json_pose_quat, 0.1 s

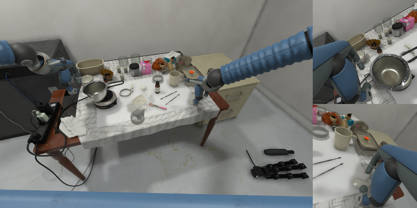R 776 -237 46, 6 11 -99, 95 -31 3, 29, tips 29 37 177, 30 113 179, 11 70 119, -18 65 106. L 733 463 159, 3 -13 -99, -98 -20 0, 32, tips 28 -35 182, 29 -116 184, 11 -70 120, -18 -65 106. Camera 101 3 670, 70 1 -71, 2 -100 0
{"right": {"position": [0.776, -0.237, 0.046], "rotation": [0.024, -0.807, -0.587, -0.057], "gripper": 0.029, "thumb": [0.029, 0.037, 0.177], "index": [0.030, 0.113, 0.179], "middle": [0.011, 0.070, 0.119], "ring": [-0.018, 0.065, 0.106]}, "left": {"position": [0.733, 0.463, 0.159], "rotation": [0.044, 0.774, -0.630, 0.053], "gripper": 0.032, "thumb": [0.028, -0.035, 0.182], "index": [0.029, -0.116, 0.184], "middle": [0.011, -0.070, 0.120], "ring": [-0.018, -0.065, 0.106]}}

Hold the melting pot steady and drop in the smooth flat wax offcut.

{"right": {"position": [0.776, -0.235, 0.008], "rotation": [0.020, -0.816, -0.575, -0.060], "thumb": [0.030, 0.037, 0.178], "middle": [0.011, 0.071, 0.119], "ring": [-0.019, 0.065, 0.106]}, "left": {"position": [0.732, 0.463, 0.132], "rotation": [0.044, 0.773, -0.630, 0.054], "gripper": 0.033, "thumb": [0.029, -0.034, 0.182], "index": [0.029, -0.115, 0.184]}}
